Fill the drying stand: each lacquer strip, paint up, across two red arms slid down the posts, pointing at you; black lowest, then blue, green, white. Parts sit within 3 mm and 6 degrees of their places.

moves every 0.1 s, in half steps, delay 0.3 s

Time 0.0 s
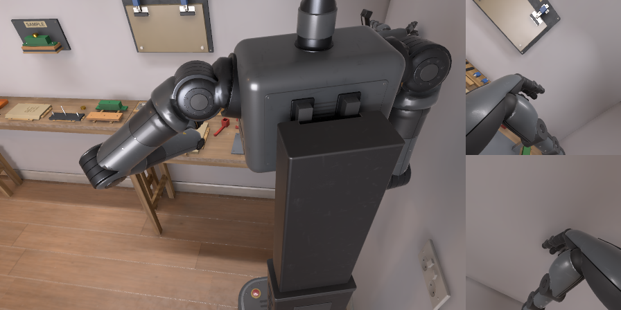C543 R617602495530505595595509470096t517487622i529606624m506607625r482607621e589654390 L482658490596504528528499404096t517513622i529394624m506393625r482393621e416623377

hold
B500500503
B502500509
B504500519
B506500530
R496500503 L497500501 B507500539
B509500547
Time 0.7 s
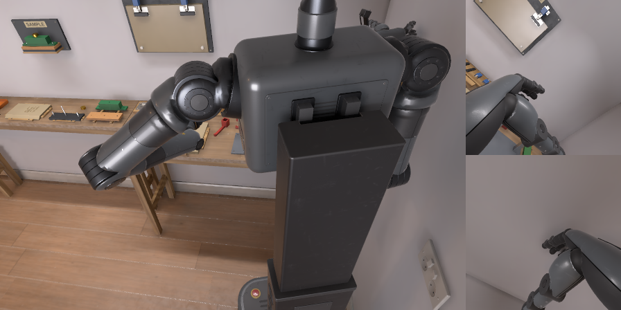C543 R615602497529505596595509471096t517487622i529606623m506607625r482607621e589654391 L480658490596504529529499404096t517513622i529394624m506393625r482393621e416623376

R497500501 B510501553
R497500501 L498500499 B512501560
B513501566
B514501572
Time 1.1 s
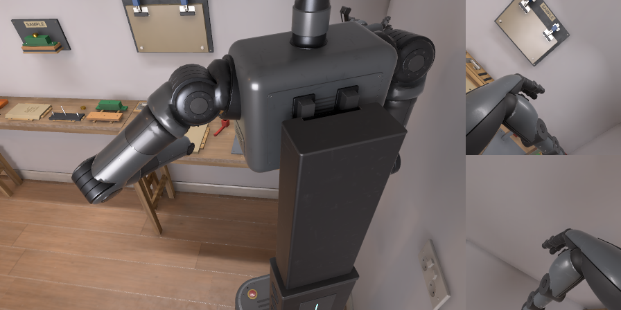C543 R599602509517505598598509483096t517487622i529606623m506607625r482607621e586654400 L465658486591504541541499409096t517513622i529394624m506393625r482393621e416623366

L498502499 B515501576
B515501578
B516501581
B516501583
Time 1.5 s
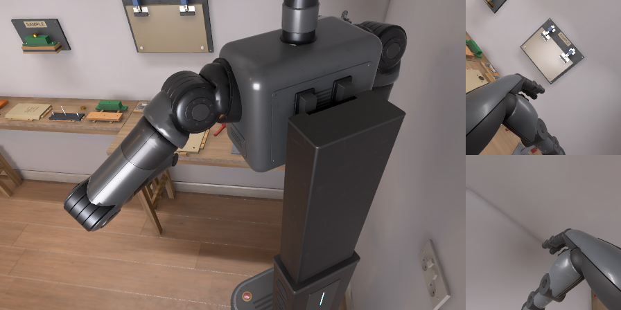C543 R569603526496505600600509503096t517487622i529606623m506607625r482607621e579654415 L443658475581504558558499419096t517513622i529394624m506393625r482393621e419623349

B516501583
B516501581
B515501577
B515501574
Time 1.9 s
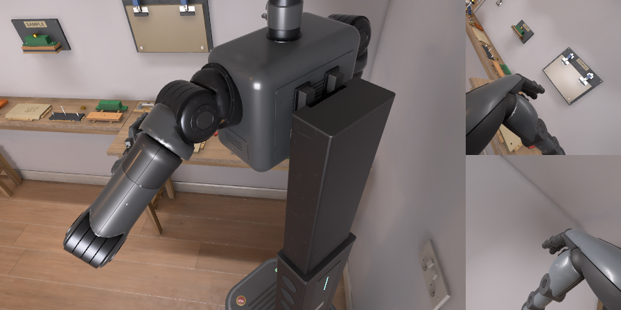C543 R529603537472505596596509527096t517487622i529606623m506607625r482607621e566654432 L419658457565504576576499435096t517513622i529394624m506393625r482393621e426623329

B514501570
B513501565
B511501557
B510501550
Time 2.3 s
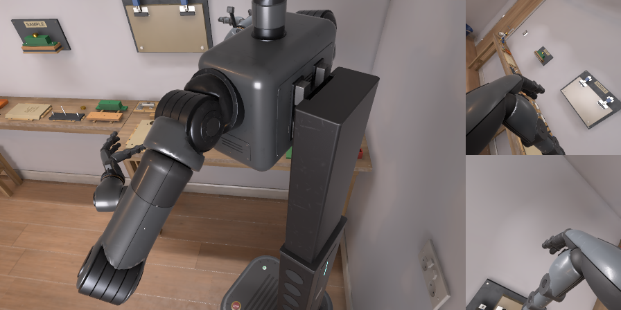C543 R490603538451505587587509548096t517487622i529606623m506607625r482607621e550654444 L402658435545504589589499455096t517513622i529394624m506393625r482393621e438623312

L502498501 B508501542
B506501534
R504500502 L501498503 B505501524
B503501516
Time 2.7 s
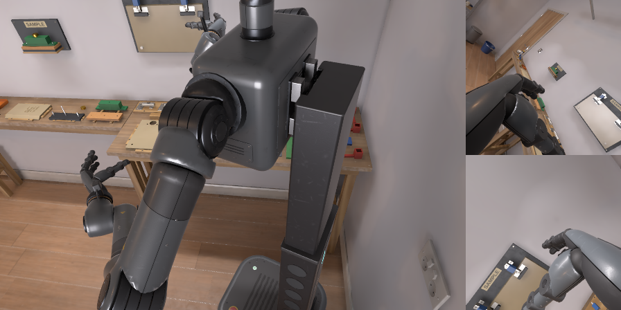C543 R462603533437505578578509562096t517487622i529606623m506607625r482607621e536654451 L392658417530504595596499470096t517513622i529394624m506393625r482393621e450623301

R504500502 L501500503 B502501506
B507501501
B519501499
L496502503 B533501499
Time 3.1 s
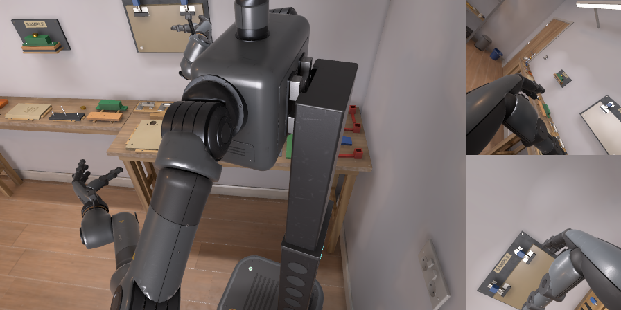C543 R452603530432505573573509567096t517487622i529606623m506607625r482607621e530654454 L390658409523504597597499477096t517513622i529394624m506393625r482393621e456623297

B546500496
B555500495
B559500496
B557500498
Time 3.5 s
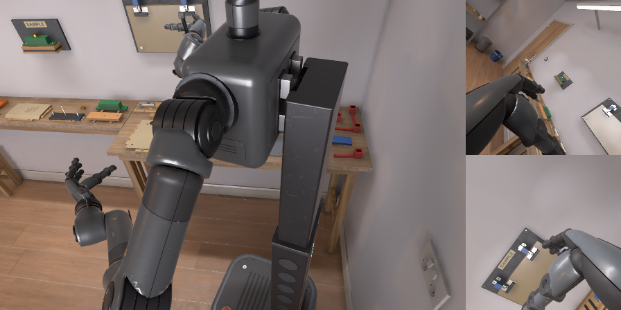C543 R444602533431504573573510568096t517487622i529606623m506607625r482607621e523654457 L382658412522504597597500478096t517513622i529394624m506393625r482393621e450623300

B553500497
B546500497
B533500498
B520500498
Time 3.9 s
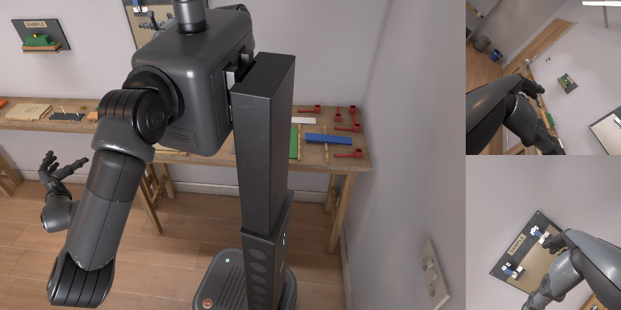C543 R418603544432505573573509568096t517487622i529606623m506607625r482607621e500654466 L357659424523504597597499477096t517513622i529394623m506393625r482393621e427623310

B507500497
B501500494
B499500488
B501500480
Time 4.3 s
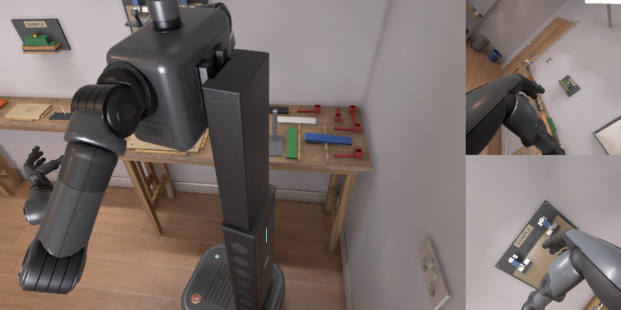C543 R407603550432506573573509567096t517487622i529606623m506607625r482607621e486654473 L345659430524504597597498476096t517513622i529394623m506393625r482393621e412623316

R496502503 B502500471
L493504506 B503500463
B503500455
R504498502 B504500448
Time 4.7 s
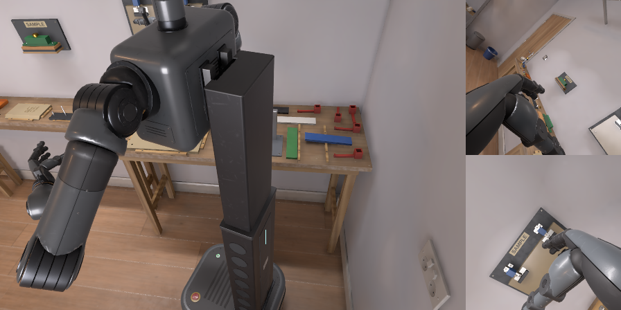C543 R416602551436505577577509564096t517487622i529606623m506607625r482607621e488654472 L347658435528504596596499472096t517513622i529394623m506393625r482393621e408623318

R509498500 L506496501 B504500442
B504500437
B505499431
B505499426
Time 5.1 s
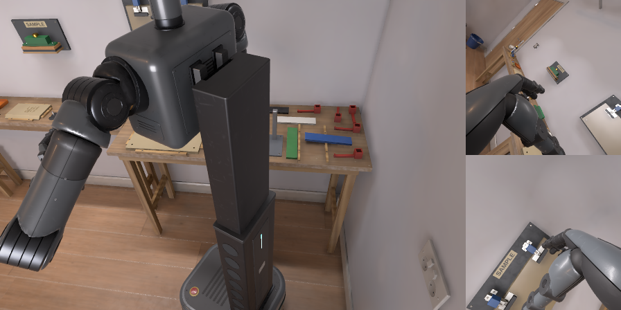C543 R433602559447505585585509552096t517487622i529606623m506607625r482607621e494654470 L349659453541504591591499459096t517513622i529394623m506393625r482393621e395623328

B505499422
L501500503 B506499420
B506499418
B506499416
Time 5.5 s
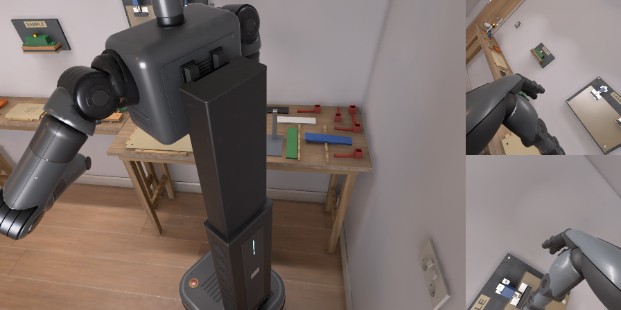C543 R462603565466505594594509534096t517487622i529606623m506607625r482607621e503654465 L358658479559504580581499441096t517513622i529394623m506393625r482393621e377623346

B506499416
B506499416
B505499417
B505499419
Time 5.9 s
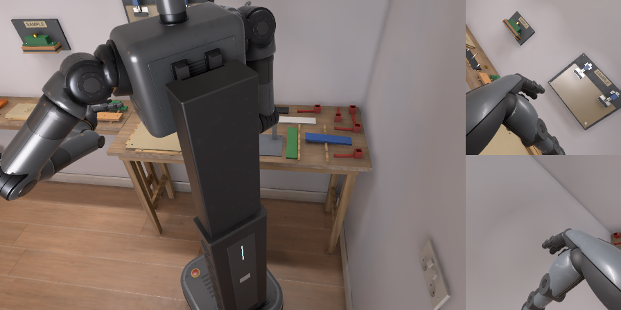C543 R498603564490505599599509510096t517487622i529606623m506607625r482607621e512654458 L375658507577504563563499423096t517513622i529394623m506393625r482393621e361623373

B505499422
B505499426
B505499430
L498500499 B505499435
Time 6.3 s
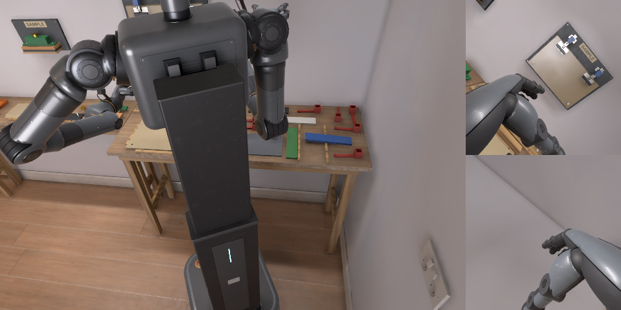C543 R531603555515505599598509485096t517487622i529606623m506607625r482607621e519654448 L398658529590504543543499410096t517513622i529394623m506393625r482393621e352623403

B504499441
B503499447
B503499455
B503499461
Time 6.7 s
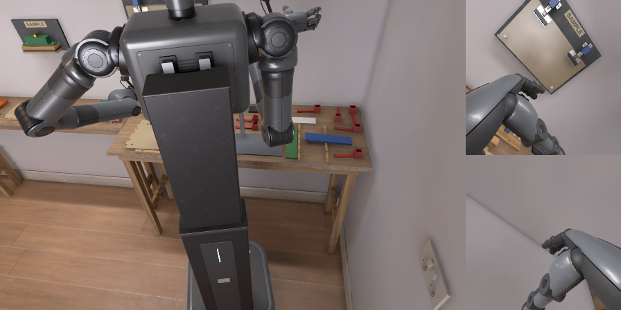C543 R559603539537505593592509463096t517487622i529606623m506607625r482607621e523654436 L424658544598504521521499402096t517513622i529394623m506393625r482393621e350623436

L498500499 B502500468
R497500501 B501500476
R497500501 B501500484
R497498501 L497498496 B500500492
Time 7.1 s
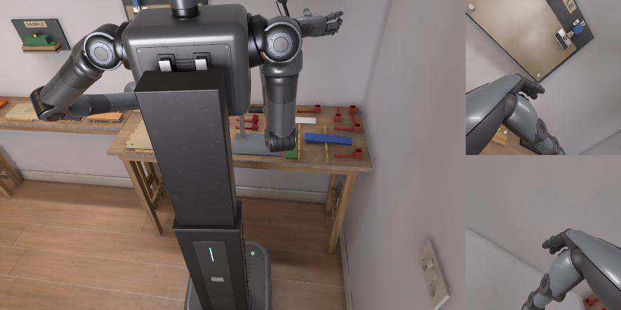C543 R571603529547505588588509453096t517487622i529606623m506607625r482607621e524654431 L437658549599504510510499400096t517513622i529394623m506393625r482393621e352623448

hold
L498500499
hold
hold
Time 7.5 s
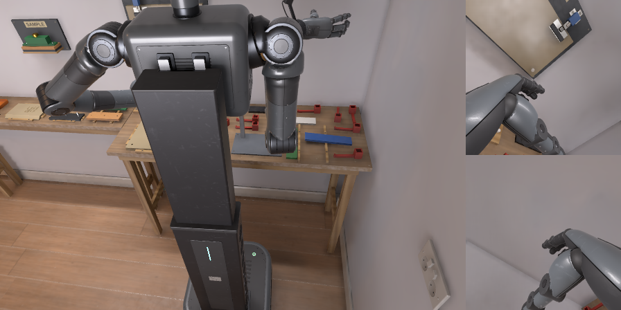C543 R575603525550505586586509449096t517487622i529606623m506607625r482607621e524654429 L442658550600504506506499400096t517513622i529394623m506393625r482393621e353623454

hold
L500502500
R500508500e500508500 L500508500e500508500
R500522500e500522500 L500522500e500522500
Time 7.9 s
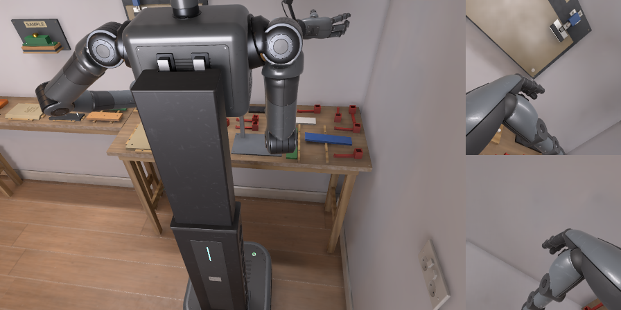C543 R575602525550505586586509449096t517487622i529606623m506607625r482607621e524654429 L442658550600504506506499400096t517513622i529394623m506393625r482393621e353623454

R500536500e501536498 L500536500e500536500
R500548500e501540494 L500546500e502542501
R500552500e500540491 L500550500e502544501
R500546500e499540497 L500546500e502542501
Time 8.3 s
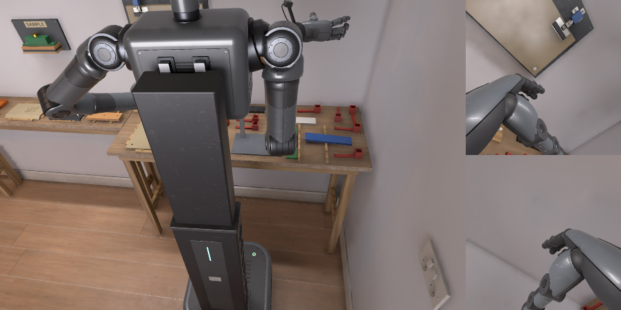C543 R575606525550505586586509449096t517487622i529606623m506607625r482607621e524656429 L442662550600504506506499400096t517513622i529394623m506393625r482393621e353625454

R500538500e499540502 L500540500e500540500
R500538500e499540502 L500538500e500540500
R500540500e500540500 L500540500e500540500
R500540500e500542500 L500540500e500540500
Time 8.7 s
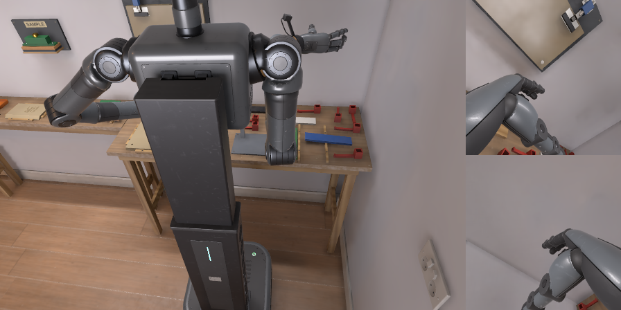C543 R575617525550505586586509449096t517487622i529606623m506607625r482607621e524667428 L442673550600504506506499400096t517513622i529394623m506393625r482393621e354637455

R500540500e500540500 L500540500e500540500
R501538498e500540500 L500538500e500540500
R501538498e499542502 L500538500e498540499
R500530500e499544511 L500530500e497538496
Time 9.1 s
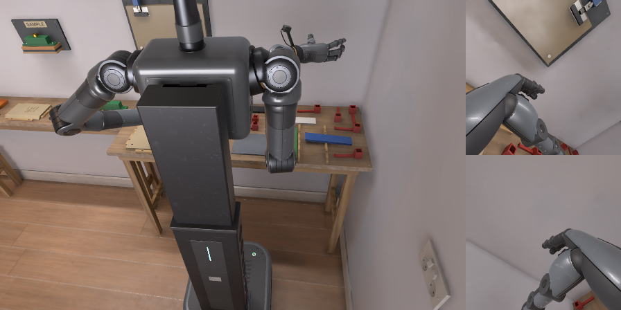C543 R575625525550505586586509449096t517487622i529606623m506607625r482607621e524674427 L442681550600504506506499400096t517513622i529394623m506393625r482393621e354643455

R500516500e501530512 L500516500e497524496
R500504500 L500504500
hold
hold
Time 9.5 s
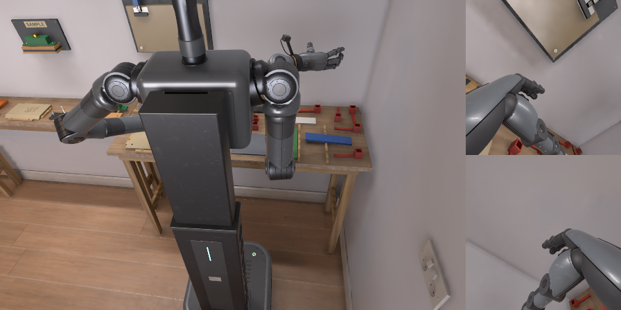C543 R575632525550505586586509449096t517487622i529606623m506607625r482607621e524683428 L442688550600504506506499400096t517513622i529394623m506393625r482393621e353652454

hold
hold
Lm500502500
Lm500519499r501511502
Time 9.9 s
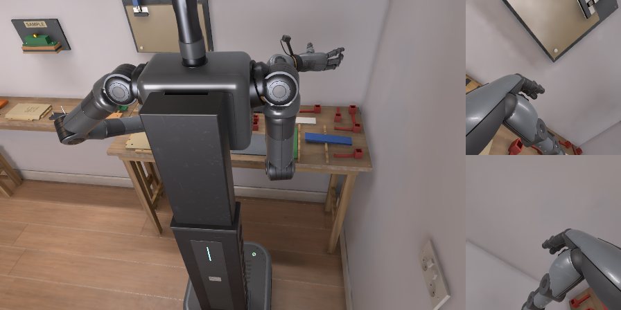C543 R575632525550505586586509449096t517487622i529606623m506607625r482607621e524684429 L442688550600504506506499400096t517513622i529394623m506393625r482393621e353653454

Lm500544486r504542495
Li500501500m500555464r505563468
Lm500542457r504552450
Lm500519469r501524456
hold
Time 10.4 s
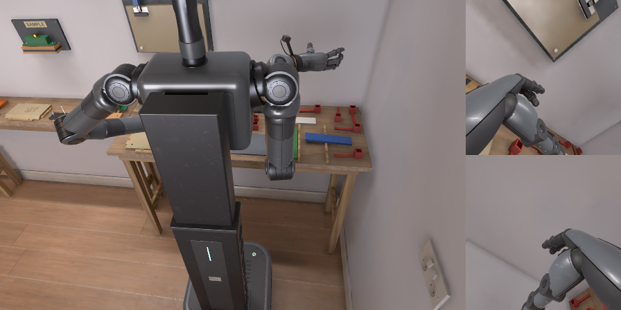C543 R575632525550505586586509449096t517487622i529606623m506607625r482607621e524684429 L442688550600504506506499400086t517513622i529394624m506427617r485422621e353653454

Lm500501494r500501493
Li500501501m500500495r500499495
R508500502500498500500e514500498 L504504502500502504500t500494502i499511502
R520500505500494500500e529498496 L508510506499504511500t500489502i498516502
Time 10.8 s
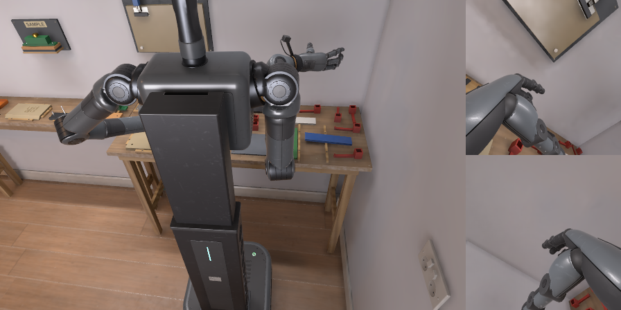C543 R575632525550505586586509449096t517487622i529606623m506607625r482607621e524684429 L442688550600504506506499400071t517513622i529395624m506456579r487461570e353653454

R537500511500490500500e532498493 L516518514499508522500t500488501i499514500
R554500516500486500500e532496493 L525528518499512530500t500488500i499509499
R572500520500480500500e539494492 L531538523499516539500t500490500i500503500
R586502524498476499500e551492491 L537546528500518548500i500501500
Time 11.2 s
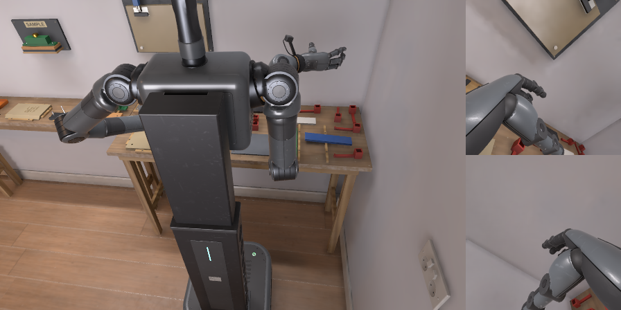C543 R579632526547505588588509453096t517487622i529606623m506607625r482607621e529684428 L444691552599512502503499400053t517503624i527410625m506456575r487459567e353652458

R589502526498476499500e557488491 L538550531501520554500t500491501i499511500m500500499r500500499
R588500523500478500500e559484492 L541552530503520554500t500499500i500502500m500500501r500501500
R577500520500480500500e554482492 L541554530505520555500t500499500i500502500m500500501
R561502515500484500500e547484493 L540556528508522554500i500498500
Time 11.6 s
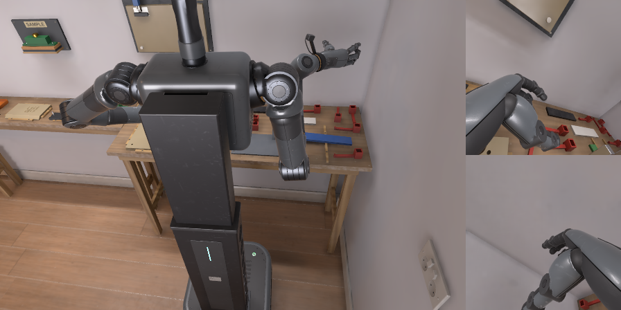C543 R594632531534505594593509466096t517487622i529606623m506607625r482607621e536683427 L450700556592539491491498400042t517494624i527414625m506456575r487459567e353648469

R545502512500488500500e537486495 L537554526510522553500
R532500508500492500500 L536550523512518550500t500501500i500502500m500500499
R518500504 L531542519511516543500t500489499i499514498m500500497r500499498
L525536514508514535500t500500499i500499500m500500499r500499500
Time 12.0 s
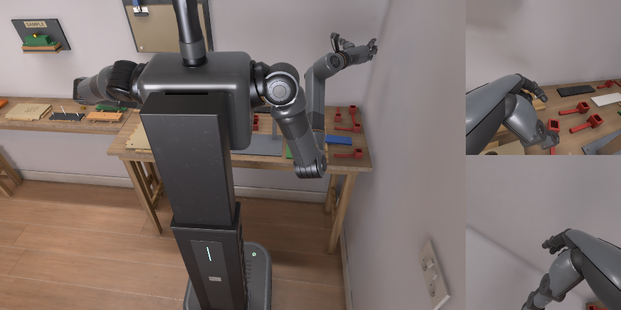C543 R610632535520505598598509480096t517487622i529606623m506607625r482607621e550679425 L459715563562576481475496403038t517491624i527417625m506456575r487460567e362638496

L519526511508510526500t500495500i500502500
L514520509505506518500t500504500i501492501r500500501
L507510503502504510500m500500501
R500500500
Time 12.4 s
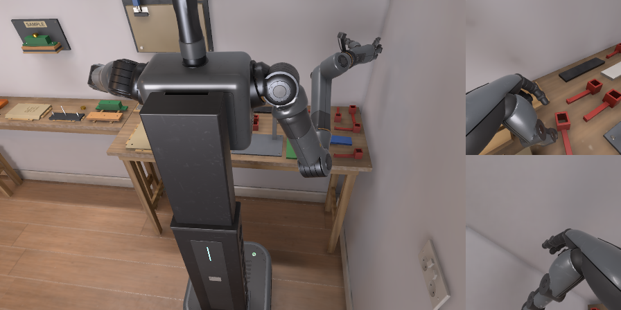C543 R612633536518505598598509481096t517487622i529606623m506607625r482607621e551678425 L463723566540590481467495406031t517487623i526423625m506456574r487459566e370636506

L501500498
hold
Lt500499500
L508510497t500494500i500504500
L519528491502500501500
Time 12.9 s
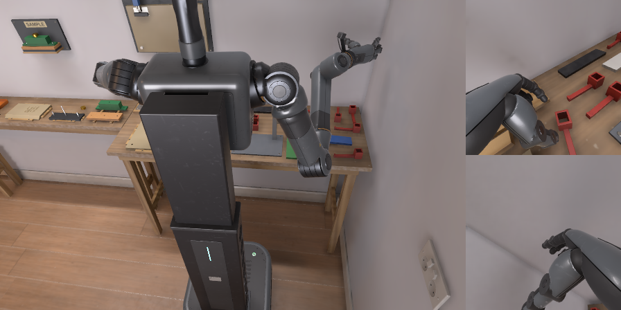C543 R612633536518505598598509481096t517487622i529606623m506607625r482607621e551678425 L464725567534592482465495407036t517490624i527417625m506456575r487459567e374636509

L523542489t500496500i500504500
L523546489t500497500i500505500
L519538491t500497500i500505500
L512530493t500497500i500506500
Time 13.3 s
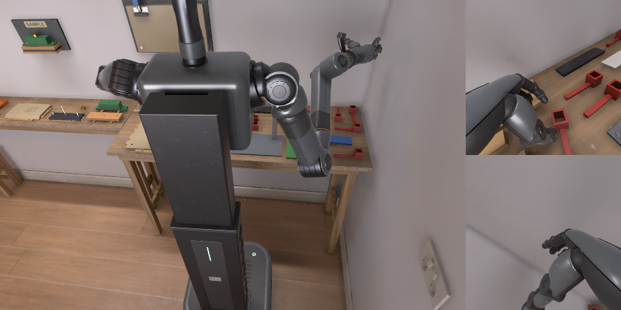C543 R612633536518505598598509481096t517487622i529606623m506607625r482607621e551678425 L467729566533593482464495407030t517485624i526421625m506456575r487459567e375639508

L506516496t500496500i500506500
L503506499t500496500i500506500
Lt500496500i500507500
Lt500496500i500507500
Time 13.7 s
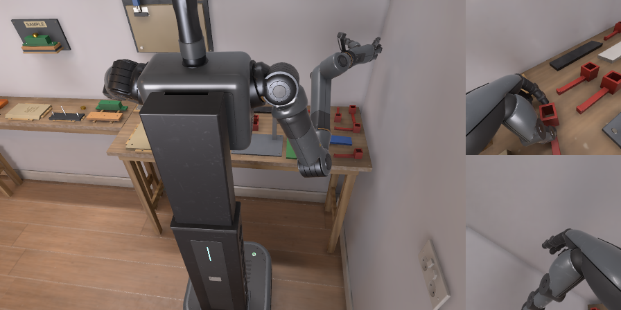C543 R612633536518505598598509481096t517487622i529606623m506607625r482607621e551678425 L470737564533593482464495407024t517482624i526427625m506456575r487459567e380647507

Lt500496500i500507500
Lt500499500i500502500
Lt500491498i499510497m500500499r500500499
Lt501482495i498518493m500500497r500500497
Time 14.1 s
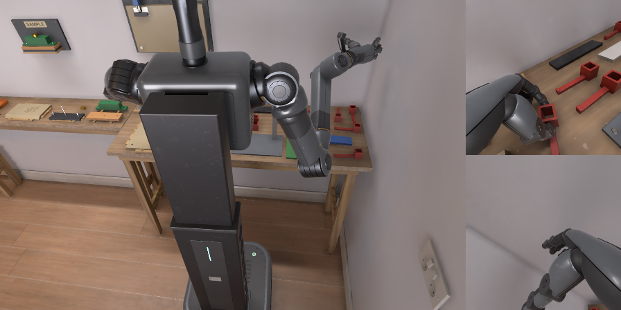C543 R612633536518505598598509481096t517487622i529606623m506607625r482607621e551678425 L471737564533593483465495407016t517478624i525434626m506456575r487459567e380647506

Lt502476493i498523490
Lm500500497r500500497
Lt505476493i498524490m500500497r500500497
Lm500500497r500500497
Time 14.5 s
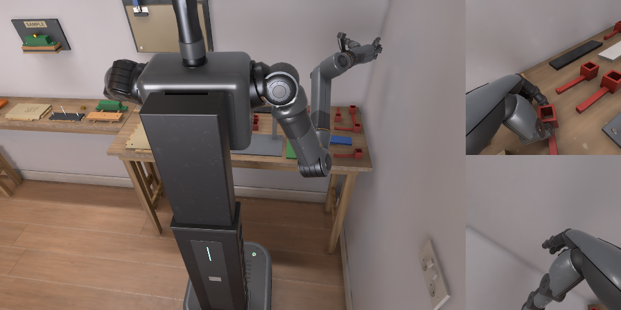C543 R612633536518505598598509481096t517487622i529606623m506607625r482607621e551678425 L471737564533593483465495407013t515476623i525437625m506456573r487459565e380647506

Lm500500497r500500497
L500490500
L500474500m500500497r500499497
L504450497
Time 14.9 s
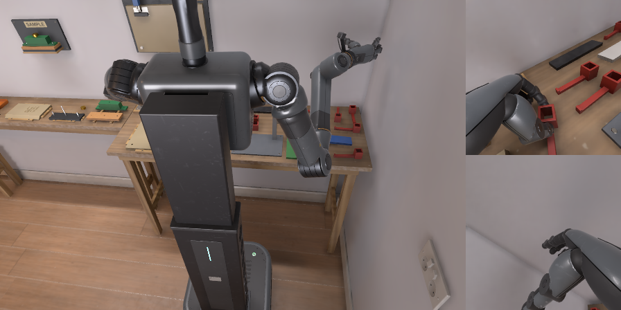C543 R612633536518505598598509481096t517487622i529606623m506607625r482607621e551678425 L471737564533593483465495407013t515476623i525437625m506456569r487459561e380647506

L512430493
L525410483t506476493m500500497r500499498e482448516
L539396474e486442520
L546392466500498500500e493448519
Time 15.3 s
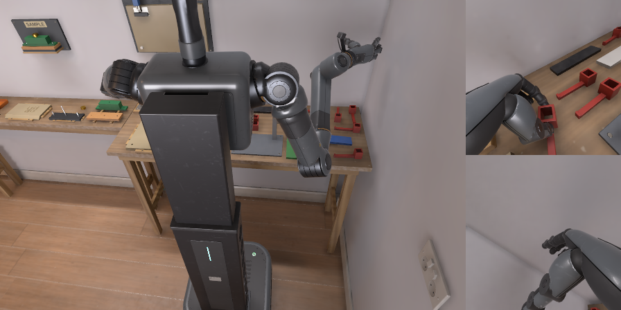C543 R612633536518505598598509481096t517487622i529606623m506607625r482607621e551678425 L472727563533593483465495407013t515476623i525437625m506456566r487458558e377642508

L554392464500496500500e502456519
L561400460498490499500e517472521
L571410451498482499500e533490524
L583428446498472499500e557512529
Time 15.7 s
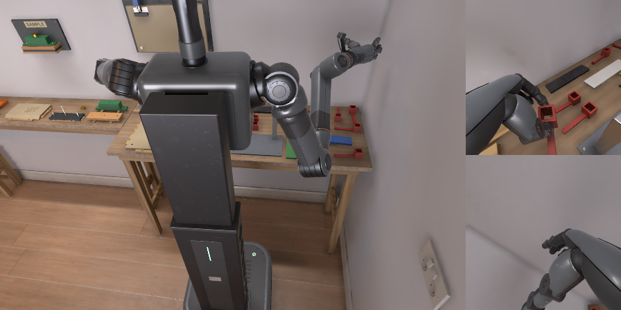C543 R612632536518505598598509481096t517487622i529606623m506607625r482607621e551678425 L480707558534593484466496406013t515476623i525437625m506456564r486458556e375633511

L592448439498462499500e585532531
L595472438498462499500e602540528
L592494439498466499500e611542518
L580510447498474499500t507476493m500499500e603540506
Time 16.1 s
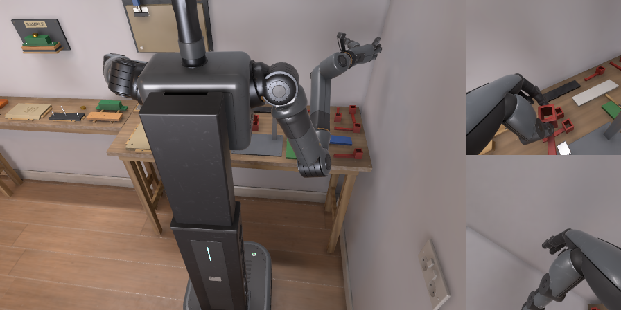C543 R612632536519505598598509481096t517487622i529606623m506607625r482607621e551678425 L496689547537592489482495402013t515476623i525437625m506456564r486458556e382631516

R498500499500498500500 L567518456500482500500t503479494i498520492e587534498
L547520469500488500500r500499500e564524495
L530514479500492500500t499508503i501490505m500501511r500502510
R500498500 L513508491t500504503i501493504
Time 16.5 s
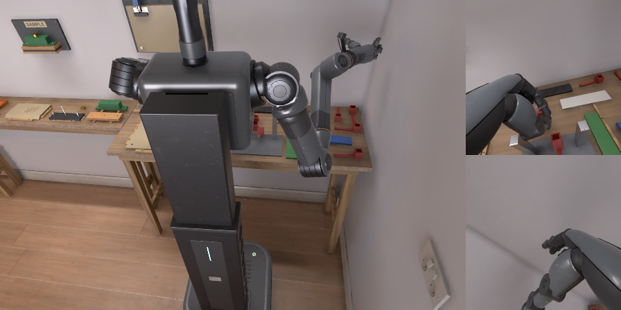C543 R612633536518505598598509481096t517487622i529606623m506607625r482607621e551678425 L515688535539592496505494400000t518462620i524452620m506456563r486458556e405639520

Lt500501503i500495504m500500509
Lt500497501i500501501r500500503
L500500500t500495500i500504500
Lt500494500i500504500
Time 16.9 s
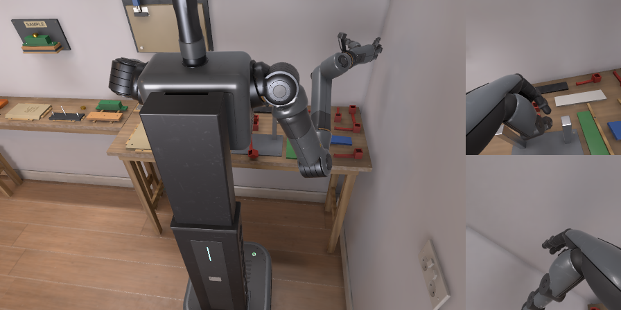C543 R612633536518505598598509482096t517487622i529606623m506607625r482607621e551678424 L521691531539592499510494401000t517466623i524445624m506457573r487460565e415643519

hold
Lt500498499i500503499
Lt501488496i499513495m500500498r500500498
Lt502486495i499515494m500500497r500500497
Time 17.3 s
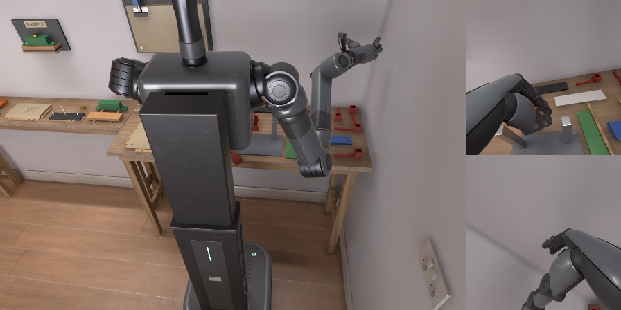C543 R612633536518505598598509482096t517487622i529606623m506607625r482607621e552678424 L521691531539592499510494401000t517461624i524448625m506456575r487460567e415643519

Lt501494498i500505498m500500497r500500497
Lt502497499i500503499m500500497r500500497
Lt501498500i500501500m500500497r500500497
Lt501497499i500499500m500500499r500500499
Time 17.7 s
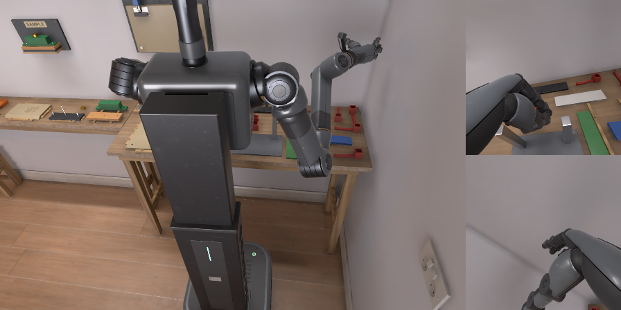C543 R612632536518505598598509482096t517487622i529606623m506607625r482607621e552678424 L521691531539592499510494401000t516459623i524451625m506456572r487460564e415643519

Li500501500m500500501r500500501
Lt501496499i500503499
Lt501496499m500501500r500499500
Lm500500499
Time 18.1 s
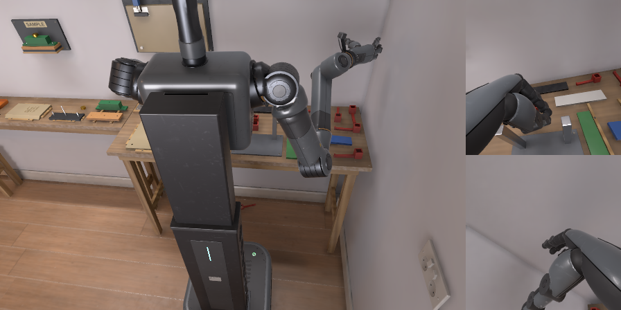C543 R612633536518505598598509482096t517487622i529606623m506607625r482607621e552678424 L521691531539592499510494401000t516460623i524449625m506456570r487460562e415643519

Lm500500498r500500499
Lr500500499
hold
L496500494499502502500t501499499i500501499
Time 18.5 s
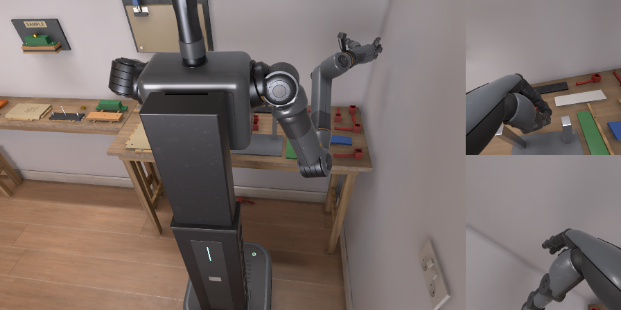C543 R612632536518505598598509482096t517487622i529606623m506607625r482607621e552678424 L521691531539592499510494401000t516459623i524449625m506456570r487459562e415643519

L490504484498506504500t500511501i501488502m500500503r500500502
L480508471496510505500t500524501i502478502m500500505r500501504
L472510456494516508500t501527500i503471500m500500505r500501505
L462514440491522514500t501519499i502481498e471492502
L454522428490528517500i501490498e468490503
